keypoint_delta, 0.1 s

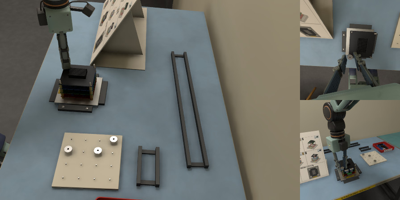R -204 576 684, 0 100 0, 31 0 -95, 28. Base. Camera 675, 7 73 68, 100 -9 0

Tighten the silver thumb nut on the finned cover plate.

R500500500478500491522499508 B500500500
